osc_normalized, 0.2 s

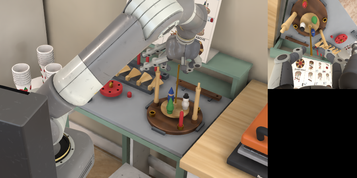R 628 -196 230, 36 18 -92, -28 96 8, 40, tips 0 -33 176, 30 124 157, 0 31 178, -30 123 159. Camera -658 -502 1095, 76 28 -59, 35 -94 2

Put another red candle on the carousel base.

[0.267, 0.122, -0.007, 0.003, 0.009, -0.012, 0.46, 0.000, 0.000, 0.000, 0.000, 0.000, 0.000, 0.000, 0.000, 0.000, 0.000, 0.000, 0.000]
